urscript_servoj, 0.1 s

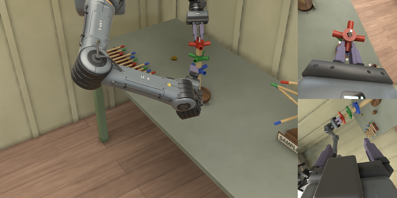R joints -35 72 6 105 -46 57 126, 309 -307 331, 11 98 -18, -33 -13 -93, 94. L joints 47 54 -66 115 -53 1 -132, 393 83 291, 1 -70 -72, -100 -1 0, 17. Torso joints 539. Base. Camera 167 -1527 1156, 0 80 -59, 100 -2 -3
servoj([-0.6065, 1.2645, 0.1116, 1.8314, -0.8103, 0.9923, 2.1936]) # right
rq_move(0) # right
servoj([0.8116, 0.9378, -1.1563, 2.0122, -0.9263, 0.0124, -2.3068]) # left
rq_move(208) # left
set_torso([0.539])
set_base([0.000, 0.000, 0.0000])

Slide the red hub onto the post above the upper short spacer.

servoj([-0.6073, 1.2643, 0.1130, 1.8321, -0.8106, 0.9921, 2.1939]) # right
servoj([0.8116, 0.9406, -1.1573, 2.0185, -0.9263, 0.0033, -2.3079]) # left
rq_move(108) # left
